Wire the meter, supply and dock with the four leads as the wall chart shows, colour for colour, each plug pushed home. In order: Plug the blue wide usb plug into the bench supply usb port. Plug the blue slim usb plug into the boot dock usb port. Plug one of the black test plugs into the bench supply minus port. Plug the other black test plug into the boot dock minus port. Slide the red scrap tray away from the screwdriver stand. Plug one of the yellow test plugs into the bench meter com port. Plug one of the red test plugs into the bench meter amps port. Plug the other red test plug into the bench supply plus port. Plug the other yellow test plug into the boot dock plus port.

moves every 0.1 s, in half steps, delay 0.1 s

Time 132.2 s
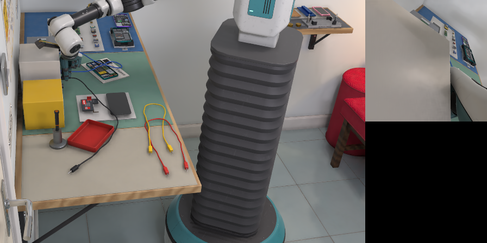C534 R410741674494600500488500599005t513537624i524557626m505556625r490542556l478542551e467671705

hold
hold
R495496493
R501496497
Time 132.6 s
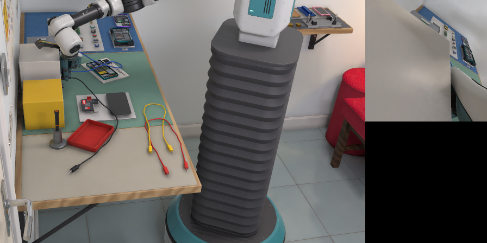C534 R410741674494600500488499599005t513537624i524557626m505556625r490542556l478542551e467671705

R504496501
R509496501
R509496501
hold
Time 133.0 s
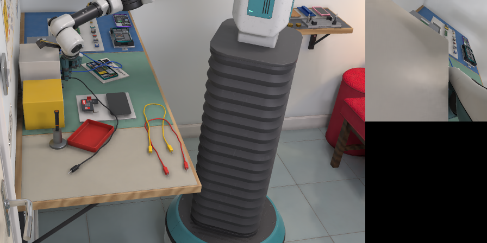C534 R411741674493600499488500599005t515536624i525557626m505556625r490542556l478542551e467669707

hold
R504496499r500501500
R502498499t502517494i497492497m500494497r500500502l500499501
R500496500t501503498i499502499m501503499r500498506l501498505
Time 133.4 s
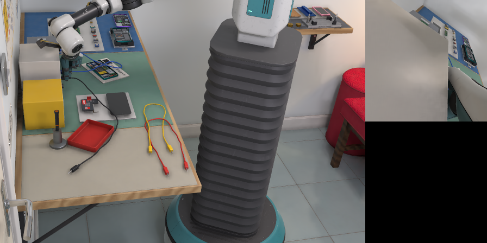C534 R411741674493600499487500599005t515536624i525557626m505556625r490543556l478542551e467668707

Rt500492500i500508500m501509500r500498505l500499506
Rt500491500i500509500m501510500r500499507l501499507
R503494501t500490501i500508500m501508501
R509482501t500496500i500503500m500503500r500500504l501499503
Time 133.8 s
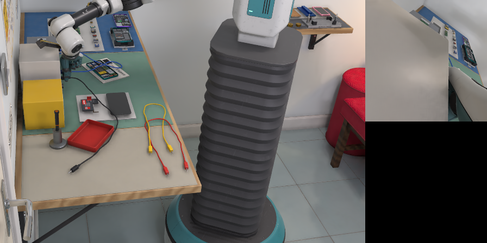C534 R411741675493600499487500599021t515529624i524565625m506565625r490541563l478540558e467669707

R520466501503496501500
R539446497511488500500t500501500
R560434489516480498500
R573446467512472498500
